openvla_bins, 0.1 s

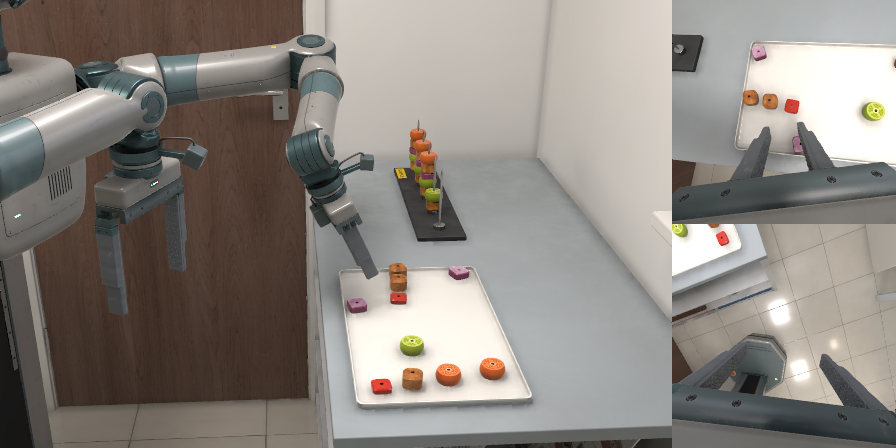R -260 81 1207, 0 91 41, -41 37 -83, 128. L 56 76 1643, 39 78 48, 28 40 -87, 47. Base. Camera 1644, 0 -91 -41

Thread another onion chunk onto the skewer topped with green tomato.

128 128 128 128 128 128 255 127 132 125 129 128 128 93 128 128 128
